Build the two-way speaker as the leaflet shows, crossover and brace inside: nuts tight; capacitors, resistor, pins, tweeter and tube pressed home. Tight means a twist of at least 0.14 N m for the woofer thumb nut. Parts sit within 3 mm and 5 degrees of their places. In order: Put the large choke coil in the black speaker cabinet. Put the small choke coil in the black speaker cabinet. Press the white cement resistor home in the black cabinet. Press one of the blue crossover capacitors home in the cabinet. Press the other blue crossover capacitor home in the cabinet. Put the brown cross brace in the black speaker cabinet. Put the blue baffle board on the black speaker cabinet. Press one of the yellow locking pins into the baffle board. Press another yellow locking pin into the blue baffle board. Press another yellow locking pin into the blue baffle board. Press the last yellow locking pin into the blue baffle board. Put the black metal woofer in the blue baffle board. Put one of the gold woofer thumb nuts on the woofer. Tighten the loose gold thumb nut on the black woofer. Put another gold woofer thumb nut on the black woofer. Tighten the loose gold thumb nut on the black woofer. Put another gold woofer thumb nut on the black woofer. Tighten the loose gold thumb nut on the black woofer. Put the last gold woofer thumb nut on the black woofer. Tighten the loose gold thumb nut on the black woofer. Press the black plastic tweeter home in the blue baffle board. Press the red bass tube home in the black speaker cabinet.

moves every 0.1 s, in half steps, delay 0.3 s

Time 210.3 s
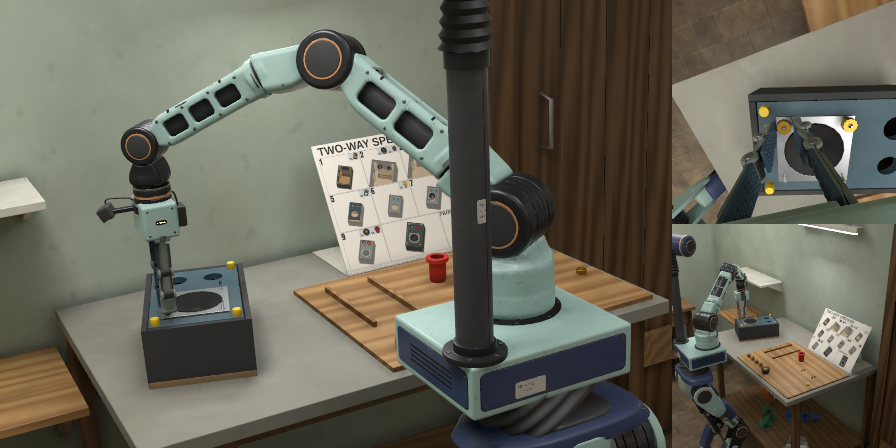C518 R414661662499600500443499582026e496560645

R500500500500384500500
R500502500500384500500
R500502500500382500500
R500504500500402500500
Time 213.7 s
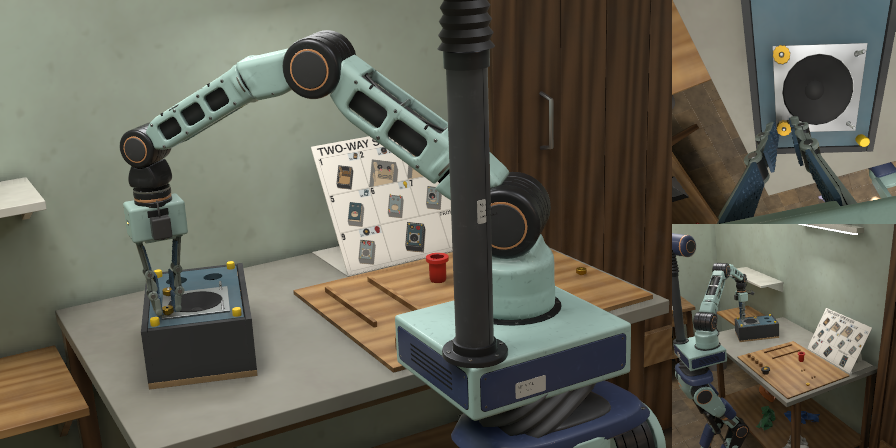C518 R415663662500600500596500526019e490559631

R500502500502616498500
R500502500502620500500
R500502500500620500500
R500502500500618500500
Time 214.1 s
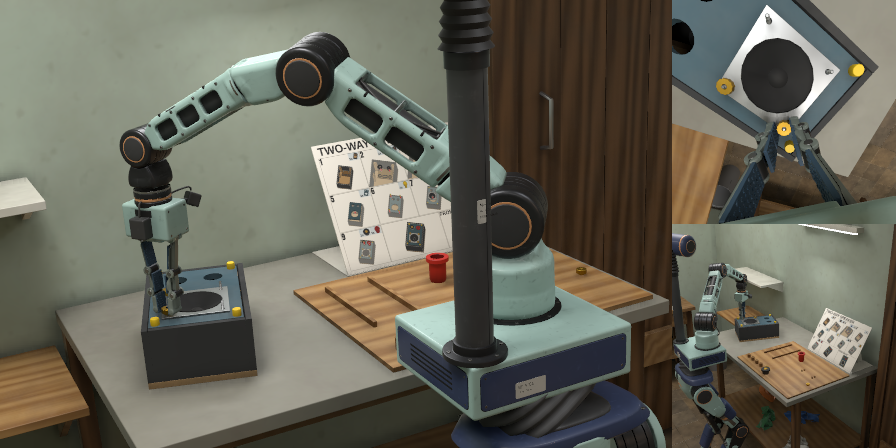C518 R415663663500600500581500442019e488559626

R500502500500612500500
R500502500500584498500
R500502500500552498500
R500502500500524500500
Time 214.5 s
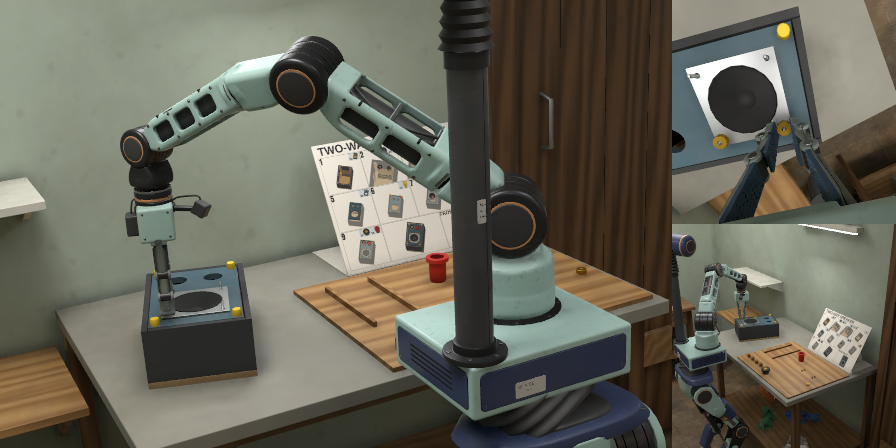C518 R415663663499600500506500400019e486561620

hold
hold
R500502500500500500510
R500502500500500500506
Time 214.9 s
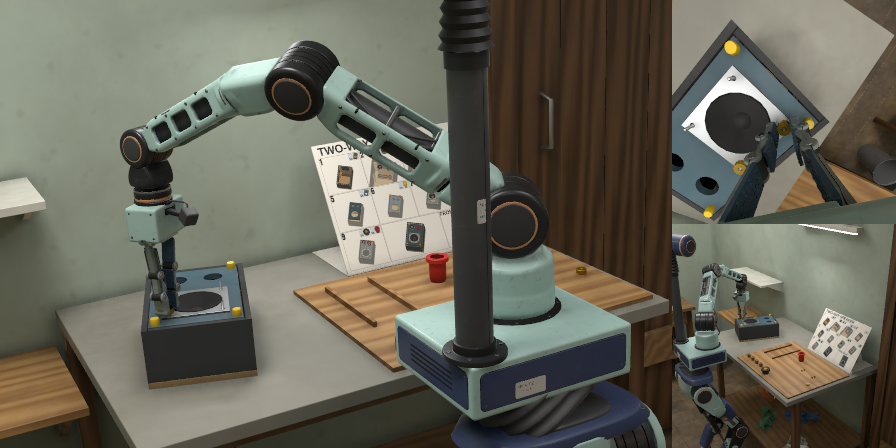C518 R415663663500600500463500407019e484562617

hold
hold
R500498500500490500500
R500494500500450500500
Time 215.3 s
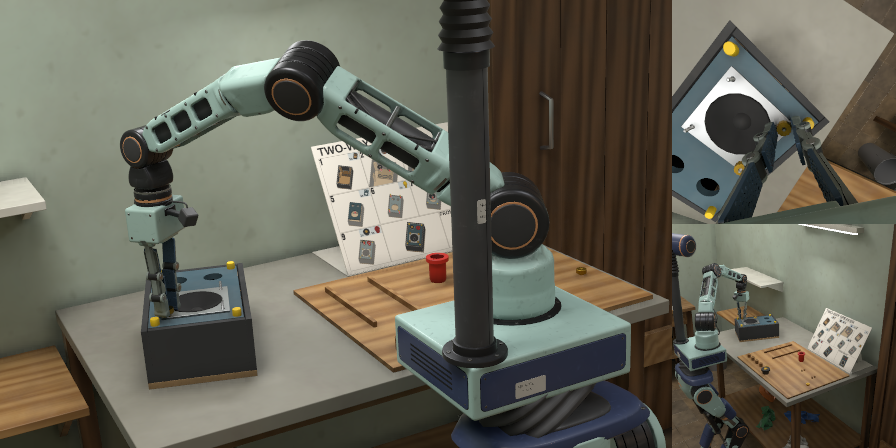C518 R415663663500600500462500407026e484562617

R500492502500406500500
R500492500500386500500
R500496500500382500500
R500498500500382500500
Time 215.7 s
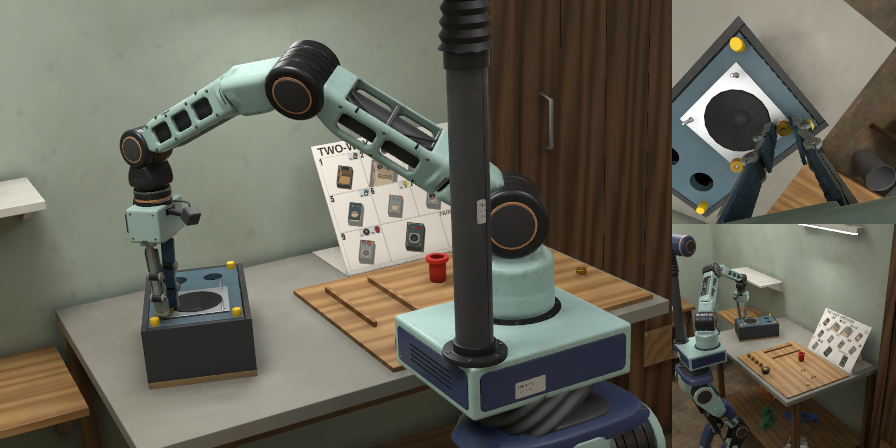C518 R415663663500600500478500402026e485561618

R498500500500382500500
R498500500500382502500
R500500500500380500500e509494521
R500498502500380500500
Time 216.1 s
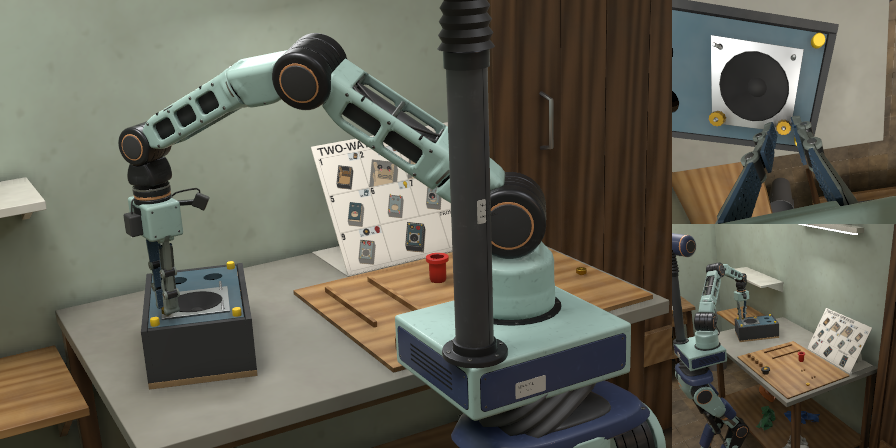C518 R415662663500600500561500421026e487559624

R500500500500380500500
R500500500500382500500
R500500498500382500500
R500500500500380498500
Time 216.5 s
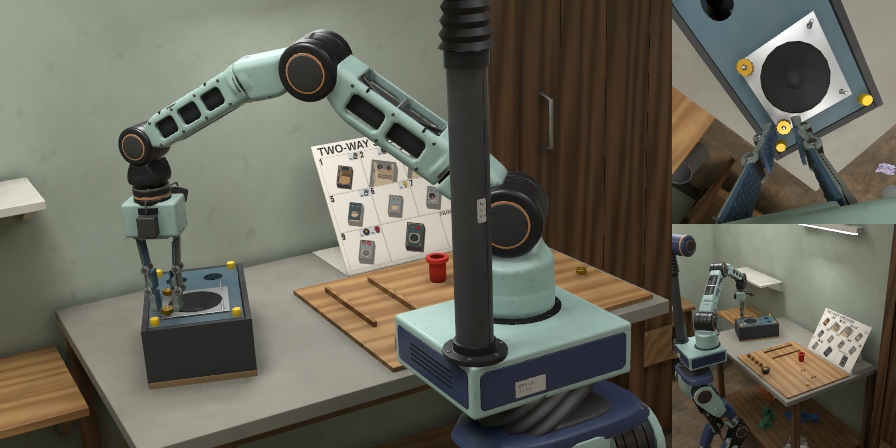C518 R415662663500600501600500509026e490558630

R500500500500380498500
R500502500498382500500
R500502500498382500500
R500500500500380500500
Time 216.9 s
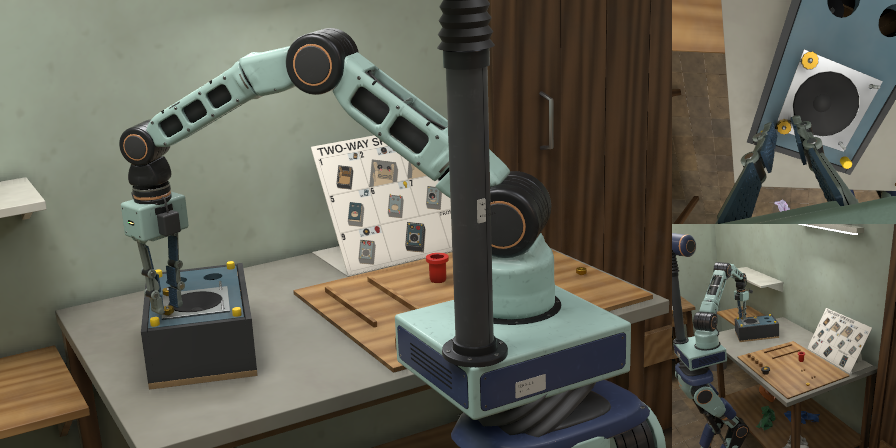C518 R415661663500600501556499583026e492558636

R500500500500380500500
R500500500500384500500
R500500500500380500500
R500500498500380500500
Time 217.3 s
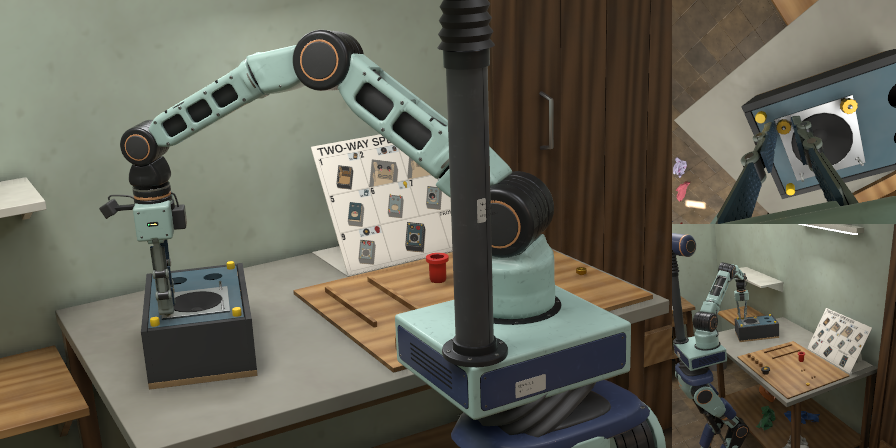C518 R414662662499600500480500598026e494559641

R502502500500380500500
R502502500500382500500
R500502500500386500500
R500504500500414500500
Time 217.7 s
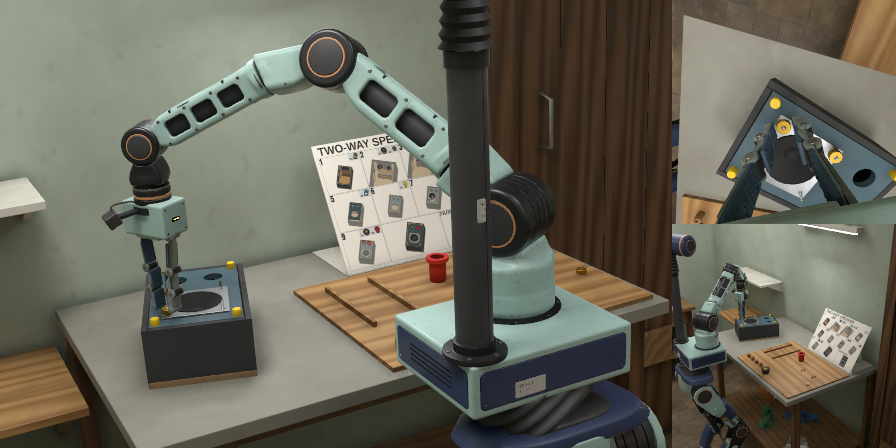C518 R414661662499600500412499547026e496560646

R500508500500448500484
R500506500500476500500
hold
hold
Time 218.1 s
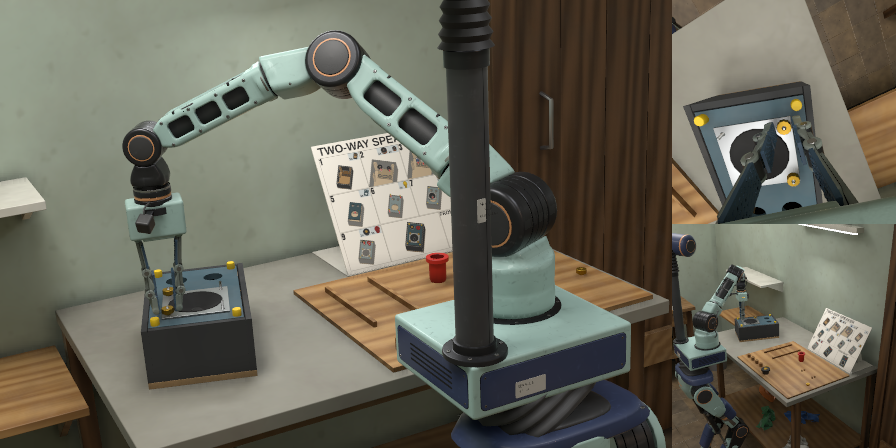C518 R414662662499600500404499471026e498563652

hold
hold
hold
hold
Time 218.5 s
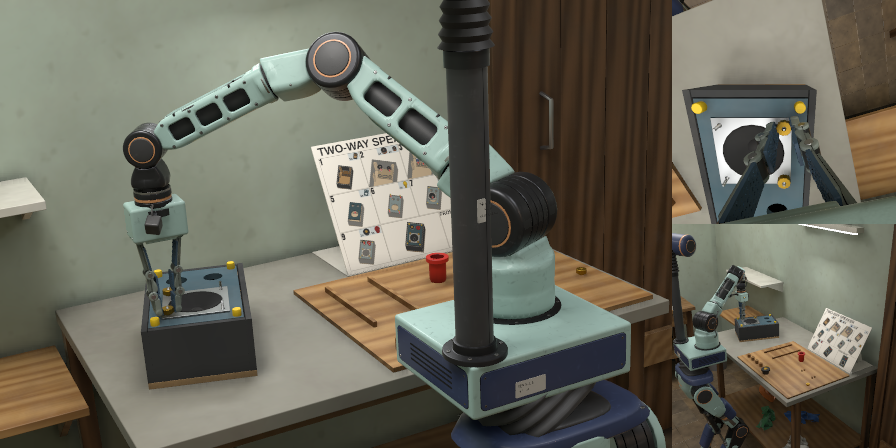C518 R414663662499600500408499461020e498564653

R500500500500550500500
R500500500500600500500
R500502500500616500500
R500502500500620500500
R500502500500620500500
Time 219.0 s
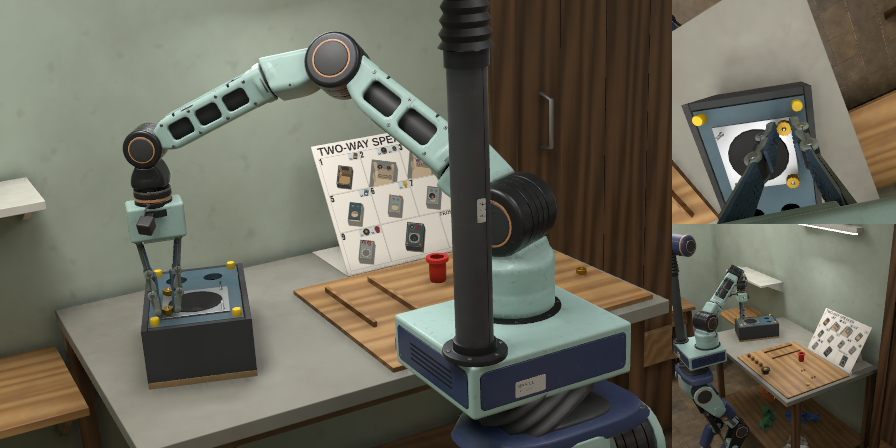C518 R414663662499600500401499485019e497563652

R500502500500618500500
R498502500500618500500
R498502500500618500500
R498502500500620500500
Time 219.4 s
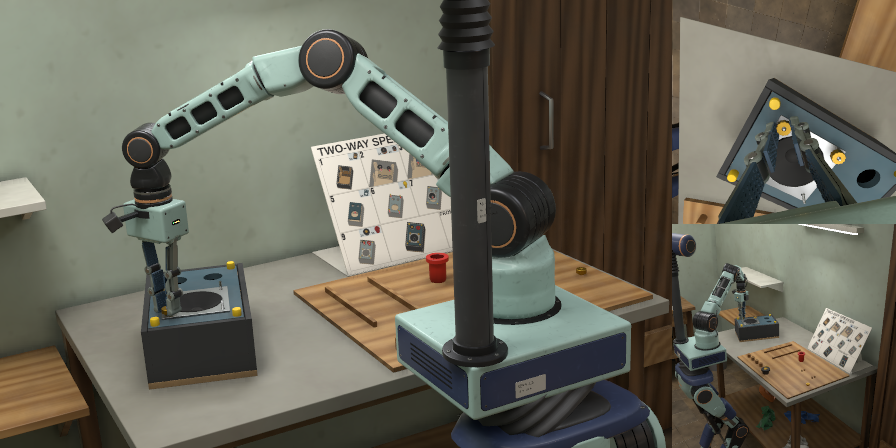C518 R415663662499600500426499568019e496560646

R498502500500618500500
R498502500500618500500
R498502500500620500500
R498502500500618500500
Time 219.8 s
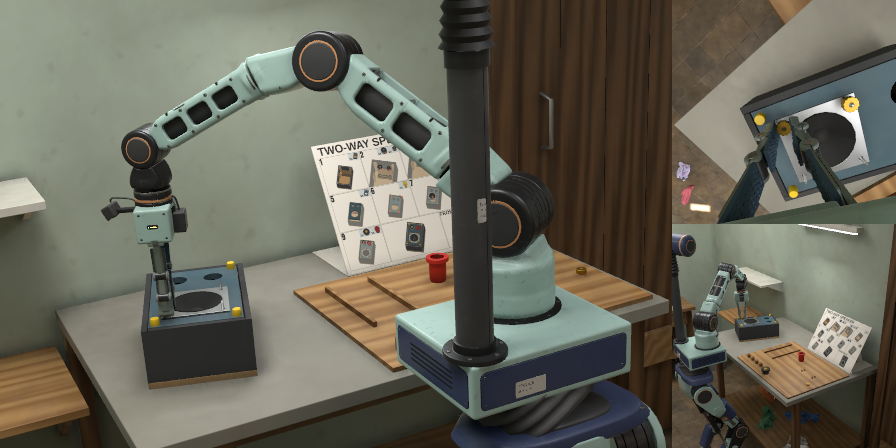C518 R415663662499600500505500600019e493559640

R500500502500620500500
R500500502500618500500
R500500502500618500500
R500500500500620500500
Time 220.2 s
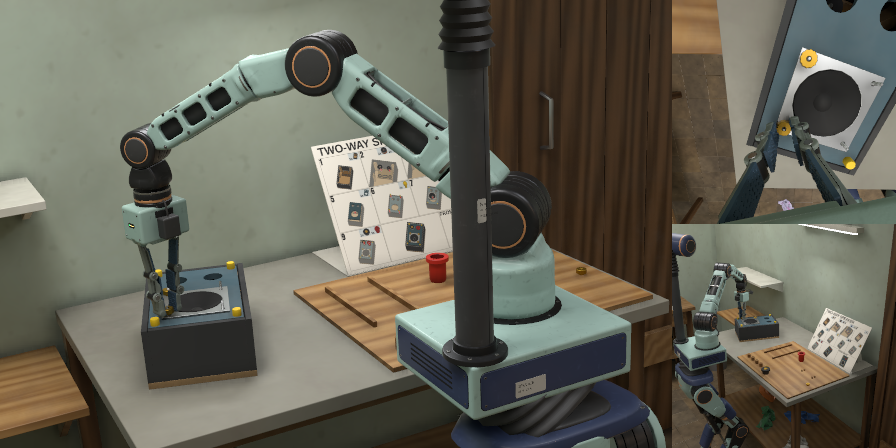C518 R415663662499600500582500557019e491558634

R500500500500620500500
R500500500500620498500
R500500500500618498500
R500500500500620500500
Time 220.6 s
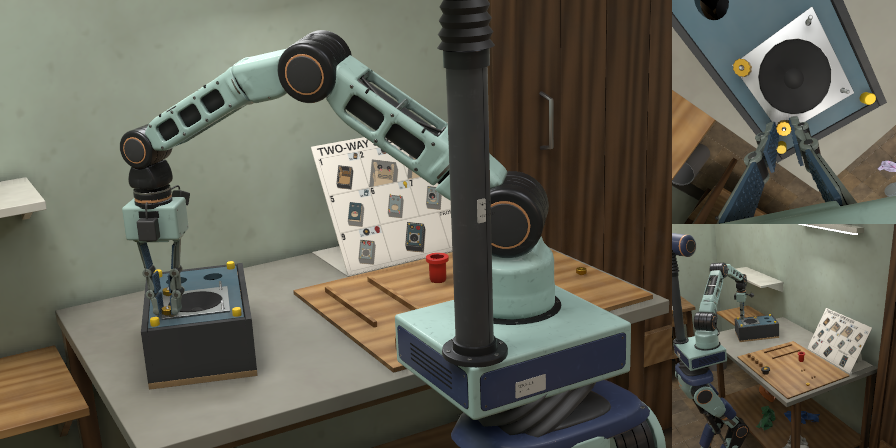C518 R415663662500600500596501473019e489559628

R500500500500618500500
R500500500500618500500
R500500500500612498500
R500500500500586498500
